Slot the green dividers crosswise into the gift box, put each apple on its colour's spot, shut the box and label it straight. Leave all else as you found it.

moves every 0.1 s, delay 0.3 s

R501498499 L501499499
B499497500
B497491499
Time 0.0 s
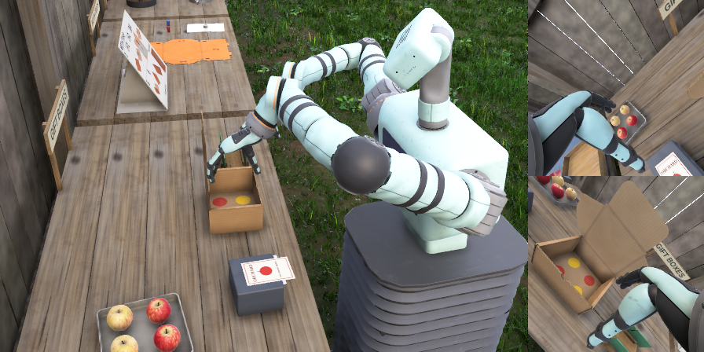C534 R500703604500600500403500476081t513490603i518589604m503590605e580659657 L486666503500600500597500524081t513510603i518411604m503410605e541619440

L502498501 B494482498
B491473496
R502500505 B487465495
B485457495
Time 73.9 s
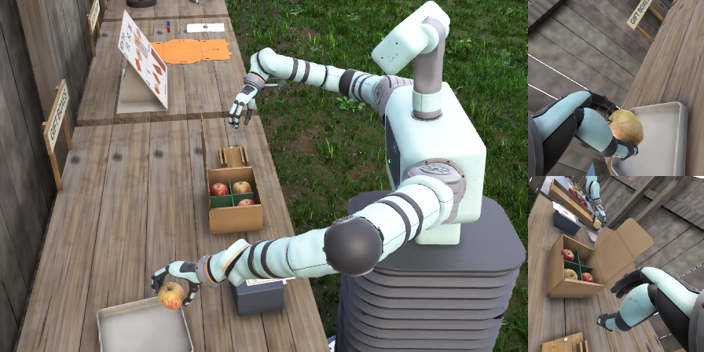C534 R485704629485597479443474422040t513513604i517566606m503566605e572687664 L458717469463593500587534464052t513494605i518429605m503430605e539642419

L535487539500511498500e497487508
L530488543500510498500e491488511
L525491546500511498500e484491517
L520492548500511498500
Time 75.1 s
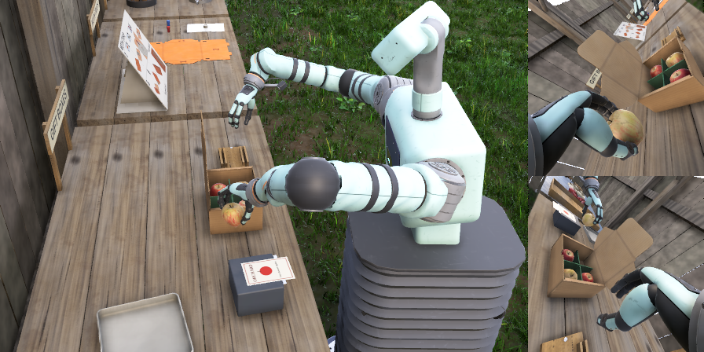C534 R485704629485597479443474422040t513513604i517566606m503566605e572687664 L484709528473596510570527434052t513494605i518429605m503430605e523631444

L484505548501504500500
L484505546501503500500e493510546
L485504539501503500500e497508541
L488502529
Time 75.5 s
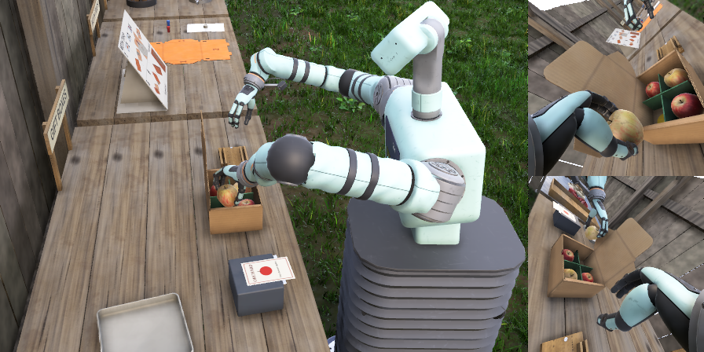C534 R485704629485597479443474422040t513513604i517566606m503566605e572687664 L477712553475596512565526429052t513494605i518429605m503430605e514634470

L494500515
hold
hold
hold
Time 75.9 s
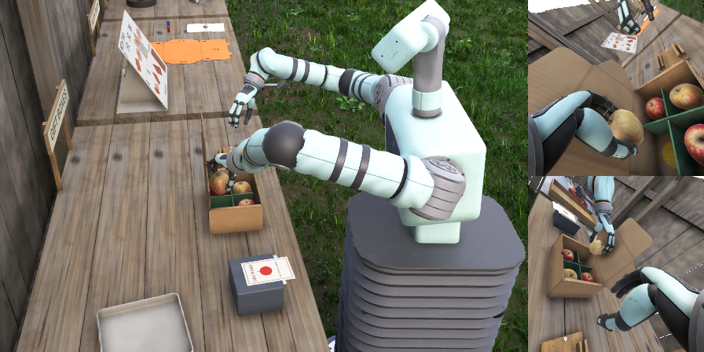C534 R485704629485597479443474422040t513513604i517566606m503566605e572686664 L472715567476596513564526427052t513494605i518429605m503430605e514637484

hold
hold
L501498498
hold
L500498498
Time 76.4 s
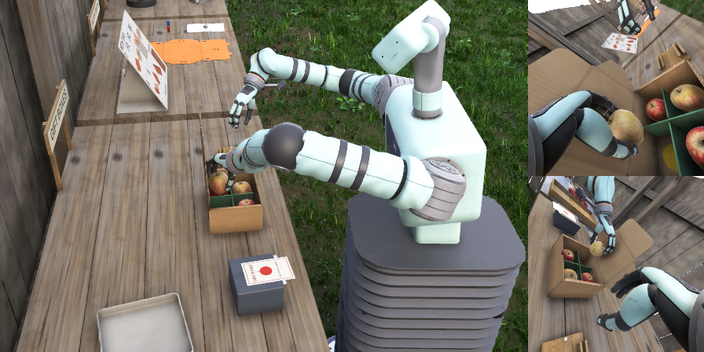C534 R485704629485597479443474422040t513513604i517566606m503566605e572686664 L472714567476596514563526427052t513494605i518429605m503430605e513637484

hold
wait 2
L502509498
L502522498
L502530498
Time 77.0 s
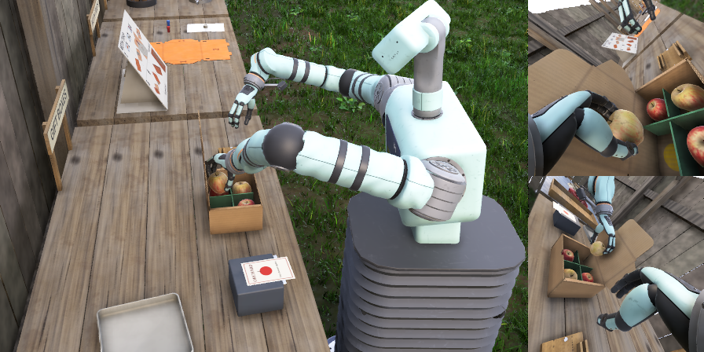C534 R485704629485597479443474422040t513513604i517566606m503566605e572687664 L472714567475596514563526427052t513494605i518429605m503430605e513637484

L502534498e495531502
L502533498
L501528498
L501520499
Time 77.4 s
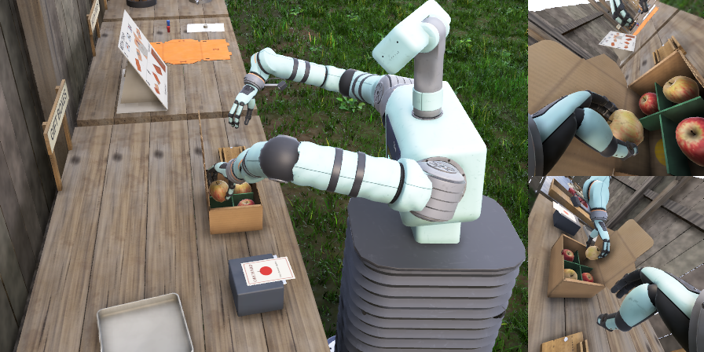C534 R485704629485597479443474422040t513513604i517566606m503566605e572687664 L472723566475596513563526427052t513494605i518429605m503430605e511646483

L501515499t501491500i499504501m500503500
L501508499t500497500i500501500m500501500
L501503499t500501500i500499500m500499500
Lt500501500m500499500
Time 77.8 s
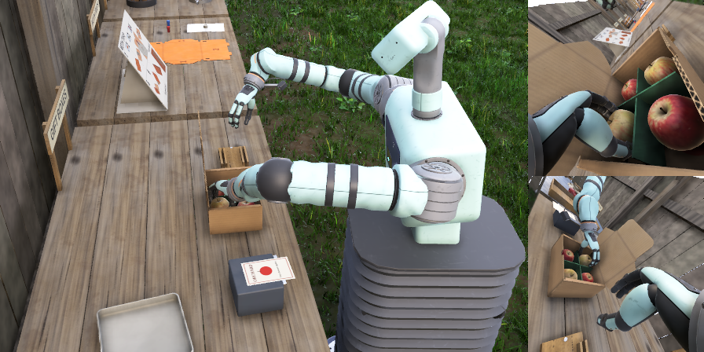C534 R485704629485597479443474422040t513513604i517566606m503566605e572687664 L472736566475596514563526427052t513494605i518429605m503430605e510657483

Lt500502500i500498500m500498500
Lt500502500i500498500m500497500
Lt500503500i500497500m500497500
Lt500502500i500498500m500496500
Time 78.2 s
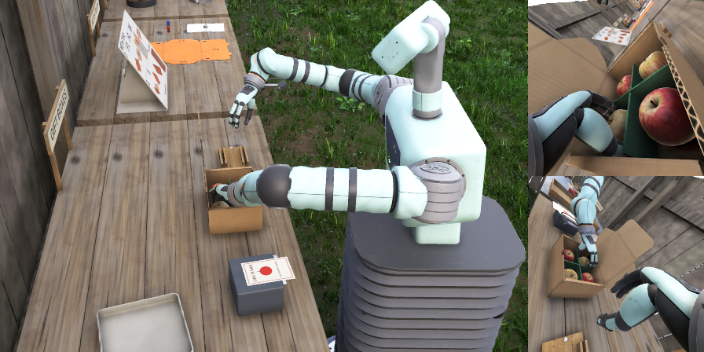C534 R485704629485597479443474422040t513513604i517566606m503566605e572687664 L472739566475596514563527427055t513496605i518428605m503429605e510660483

Lt499500500
Lt500499500
Lm499497500
L501497499
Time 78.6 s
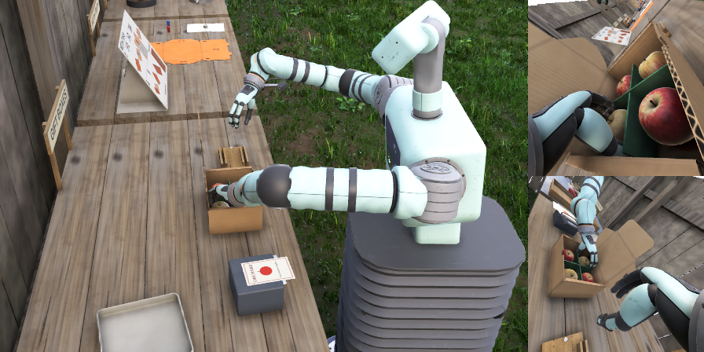C534 R485704629485597479443474422040t513513604i517566606m503566605e572687664 L472739566475596514563526427060t513498605i518425605m503427605e510660483

L501489499
L501480499
L502470499e501472502
L503464499
